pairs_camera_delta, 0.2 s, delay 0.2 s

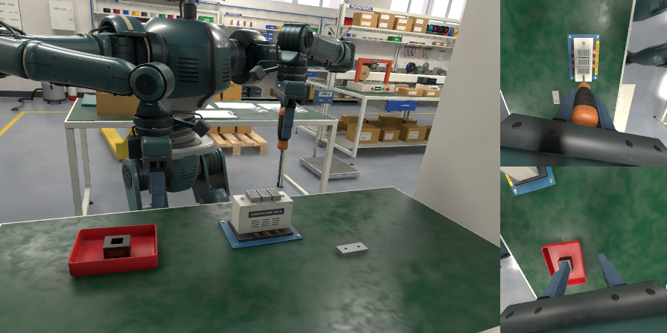R -179 52 640, -7 93 35, 35 35 -87, 52. L 83 -85 809, -8 93 35, -13 -36 92, 29. Base. Camera 470, 8 -93 -35

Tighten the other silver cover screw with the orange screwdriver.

R: position x=+0 y=+0 z=+0 rotation rx=+0.0 ry=+0.0 rz=+0.1 | L: position x=-27 y=+1 z=-8 rotation rx=+4.1 ry=-48.0 rz=-18.0 grip=-28 | base forward=+0 left=+0 turn_left=+0.0
